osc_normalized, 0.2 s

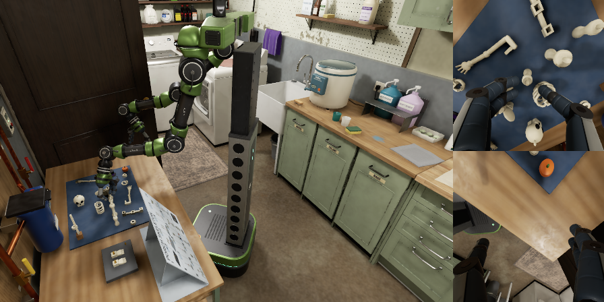R 559 39 160, 0 0 -100, 100 0 0, 126, tips 0 -75 146, 12 74 147, -12 74 147. L 496 469 97, 1 0 -100, 0 100 0, 31, tips 0 25 145, 12 -23 147, -12 -23 146. Base. Camera -373 1269 1069, 23 -80 -55, -96 -28 2

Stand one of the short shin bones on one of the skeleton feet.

[0.000, 0.000, 0.000, 0.000, 0.000, 0.000, -1.00, 0.000, 0.000, 0.000, 0.000, 0.000, 0.000, 0.000, 0.000, 0.000, -0.002, -0.001, -0.093, 0.000, 0.000, 0.000, 0.52, 0.000, -0.010, 0.000, 0.000, 0.013, 0.000, 0.000, 0.013, 0.000, 0.000, 0.000, 0.000]
